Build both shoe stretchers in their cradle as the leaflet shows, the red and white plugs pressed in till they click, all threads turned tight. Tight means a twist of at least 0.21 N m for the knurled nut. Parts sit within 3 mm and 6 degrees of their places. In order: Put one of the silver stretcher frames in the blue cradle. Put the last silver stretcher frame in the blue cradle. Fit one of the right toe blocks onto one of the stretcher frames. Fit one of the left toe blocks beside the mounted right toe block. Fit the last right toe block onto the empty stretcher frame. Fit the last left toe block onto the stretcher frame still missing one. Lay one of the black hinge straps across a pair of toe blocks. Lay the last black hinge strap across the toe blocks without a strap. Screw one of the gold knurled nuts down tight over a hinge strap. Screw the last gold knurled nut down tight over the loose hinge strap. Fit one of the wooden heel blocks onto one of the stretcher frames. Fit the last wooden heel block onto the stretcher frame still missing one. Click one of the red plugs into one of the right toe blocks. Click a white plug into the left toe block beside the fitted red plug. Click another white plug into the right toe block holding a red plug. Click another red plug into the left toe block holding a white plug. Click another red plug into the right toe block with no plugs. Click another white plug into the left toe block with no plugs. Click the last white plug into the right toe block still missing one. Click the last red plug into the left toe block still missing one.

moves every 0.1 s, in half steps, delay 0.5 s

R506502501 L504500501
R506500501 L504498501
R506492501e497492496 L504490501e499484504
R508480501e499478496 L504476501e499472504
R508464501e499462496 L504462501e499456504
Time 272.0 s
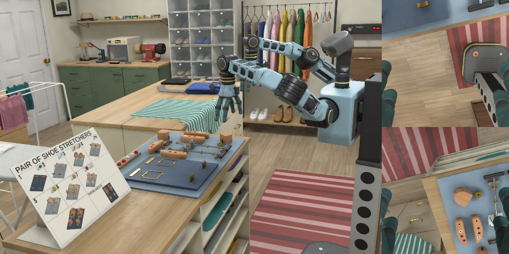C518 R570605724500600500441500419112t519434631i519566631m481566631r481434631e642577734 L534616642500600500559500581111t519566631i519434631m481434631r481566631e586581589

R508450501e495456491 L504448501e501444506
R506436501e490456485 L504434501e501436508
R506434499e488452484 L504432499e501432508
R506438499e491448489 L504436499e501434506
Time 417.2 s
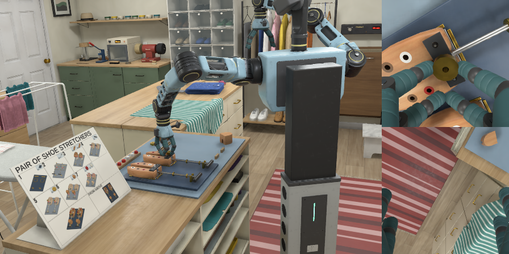C518 R586558755500600500400500491112t519434631i519566631m481566631r481434631e643530710 L463661658500600500562500421021t519519631i519481631m481492627r481508627e499557611

L506502501500474500500t500503500i500497500m500498500r500502500e514542470
L511502495500438500500t500504500i500496500m500496500r500505500e516532472
L517502492500400500500e515514478
L523502493500374500500t500501500m500493502r500507502e515506482
L525500497500358500500m500491503r500508503e512498487
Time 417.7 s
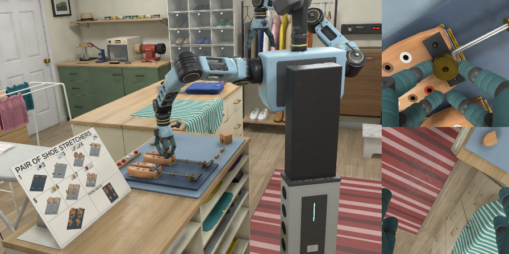C518 R586558755500600500400500491112t519434631i519566631m481566631r481434631e643530710 L463661658500600500562500421024t519520631i519480631m481491627r481509627e499559610

L526500499500352500500t499500500m500491503r500508503e512498487
L528500504500350500500r500506502e510502489
L527502508500348500500m500496501r500504501e507506491
L525502511500348500500e505508493
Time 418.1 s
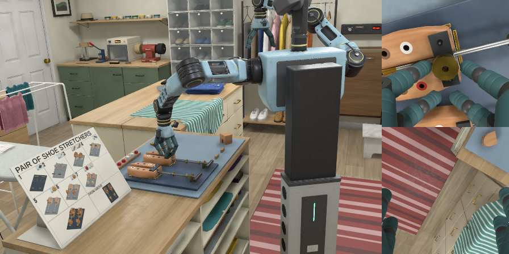C518 R586558755500600500400500491112t519434631i519566631m481566631r481434631e643530710 L465661656500600500592500461030t519523631i519477631m481485629r481516629e501562607

L524502517500348500500m500498500e503510494
L519502521500348500500r500501500e501512496
L517502524500348500500e498514500
L513502526500348500500e496516503
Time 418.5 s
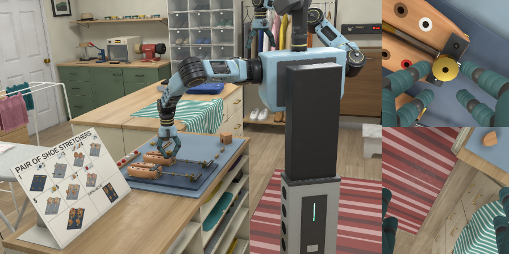C518 R586558755500600500400500491112t519434631i519566631m481566631r481434631e643530710 L468661656500600500595500530030t518523631i519476631m481478631r481522631e502561606

L506502527500348500500e496516501
L503500527500348500500e496518501
L497500526500348500500e493518505
L493502523500350500500e493518505
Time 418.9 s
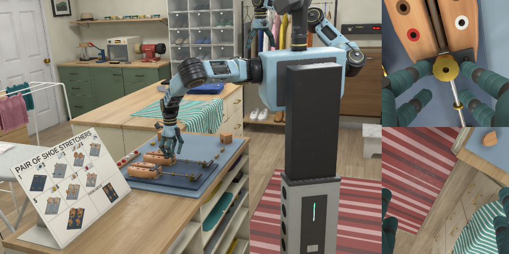C518 R586558755500600500400500491112t519434631i519566631m481566631r481434631e643530710 L471661659500600500534500594030t518523631i519476631m481476631r481523631e502562606

L489502523500350500500e493518505
L485502520500350500500e496518501
L484502516500348500500e498516500
L482502512500348500500e498514502
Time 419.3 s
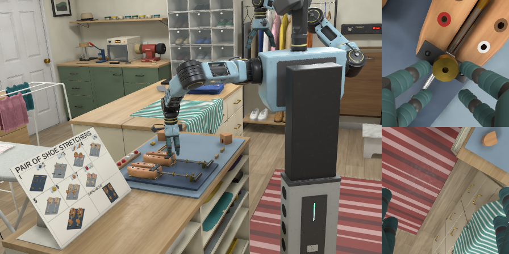C518 R586558755500600500400500491112t519434631i519566631m481566631r481434631e643530710 L471661663500600500455500589030t518523631i519476631m481476631r481524631e501564607

L481502506500348500500e500514498
L480500501500348500500e503512494
L480500495500348500500e505512493
L483500492500348500500e508510489
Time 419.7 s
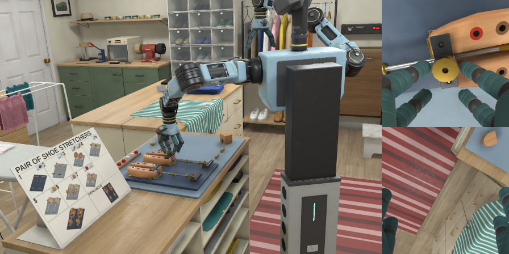C518 R586558755500600500400500491112t519434631i519566631m481566631r481434631e643530710 L468661665500600500404500529030t518523631i519476631m481476631r481524631e499567608

L486502486500350500500e507510491
L488502484500350500500e510510487
L492502483500352500500t500499500i500502500m500501500r500499500e512508485
L498500484500362500500t500496499i500507498m500506499r500493498e512508485
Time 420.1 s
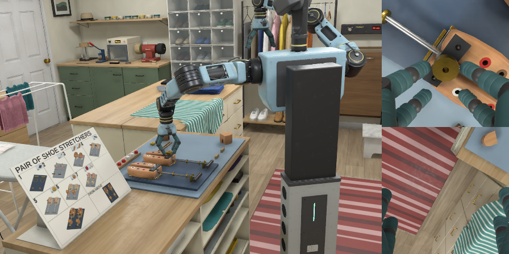C518 R586558755500600500400500491112t519434631i519566631m481566631r481434631e643530710 L465661665500600500413500450030t518523631i519476631m481476631r481524631e499568609

L500500484500380500500t500495500i500505500m500504500r500495500e512506485
L503500490500418500500t500496500i500504500m500504500r500496500e512506485
L504502497500464500500t500499499i500503499m500503499r500498499
L503502506498518500500t500493497i500513495m500511496r500490496
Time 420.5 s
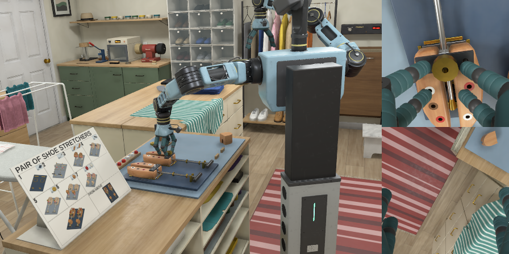C518 R586558755500600500400500491112t519434631i519566631m481566631r481434631e643530710 L462661662500600500475500403029t518523631i519477631m481477631r481523631e500569607

L504502515498566500500t500488495i500521491m500518492r500482492
L505502521498608500500t500487496i500522491m500517493r500483493e493504507
L509500523500636500500t500486495i500522491m500512495r500488495e493504509
L515500524500652500500m500508497e495504505
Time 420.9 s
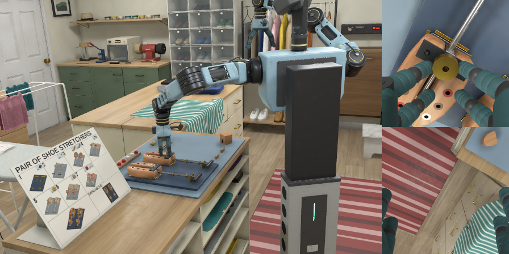C518 R586558755500600500400500491112t519434631i519566631m481566631r481434631e643530710 L462661660500600501517501401024t518520631i519480631m481481631r481518631e501569606

L519500523500658500500e495500507
L524502519500660500500m500507497r500493497e497498504
L526502516500662500500t500487496i500521492m500506498r500494498e500496500
L527500510500662500500t500488496i500520492e505494495
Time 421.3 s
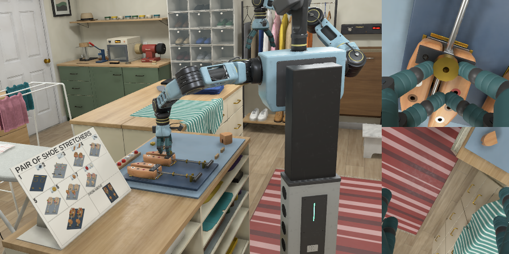C518 R586558755500600500400500491112t519434631i519566631m481566631r481434631e643530710 L463661663500600500463500407020t518519630i519482630m481494626r481506626e500569607

L529500506498662500500m500505498r500495498e505492495
L528502500498662500500t500489497i500518493m500504498r500496498e507490493
L527502495500660500500t500490497i500517494m500503499r500497499e512488485
L524502489500660500500t500491497i500516494m500502499r500498499e514488484
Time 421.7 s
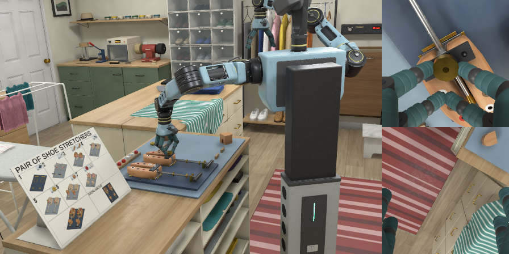C518 R586558755500600500400500491112t519434631i519566631m481566631r481434631e643530710 L465661665500600500405500467020t518518630i519482630m481494626r481506626e499569609

L522502485500662500500i500514495m500501500r500499500e514486486
L517502482500662500500t500493498i500513496m500499500r500501500e517486482
L511502479500662500500e516486484
L507502479500662500500i500512496m500499500r500501500e516488484
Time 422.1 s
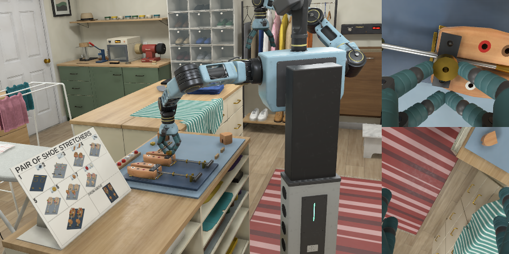C518 R586558755500600500400500491112t519434631i519566631m481566631r481434631e643531710 L469661665500600500414500551020t518519630i519482631m481494627r481506627e499567608

L501502478498662500500e514488486
L495502479498662500500i500513495e512490487
L490502481500662500500e512492487
L486502484500662500500i500514495m500501500r500499500e507492495
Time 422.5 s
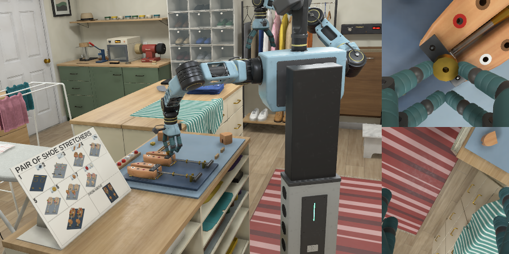C518 R586558755500600500400500491112t519434631i519566631m481566631r481434631e643530710 L472661661500600500483500599021t518519630i519481631m481492627r481508627e501564607

L483502488500662500500e504496497
L481502493500662500500e500502500
L478502499500660500500e498508500
L479502505500662502500e496508503
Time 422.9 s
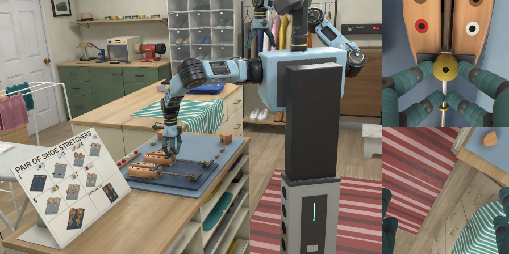C518 R586558755500600500400500491112t519434631i519566631m481566631r481434631e643530710 L470661658500600500564500577021t518519630i519482631m481492627r481508627e502562606

L479502509500660502500i500513496e493512505
L482502514500648502500e491510509
L486502514498628500500t500493498i500512496m500499500r500501500e491514507
L492502513498590500500
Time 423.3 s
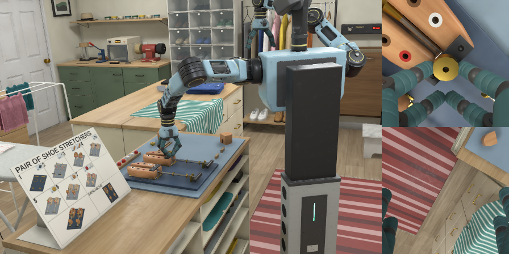C518 R586558755500600500400500491112t519434631i519566631m481566631r481434631e643530710 L467662656500600500600500501021t518519631i519482631m481492627r481508627e502561606

Lt500494498i500511496
Lt500493498i500512496
Li500513496m500501500r500499500
Lt500492497i500514495m500502499r500498499
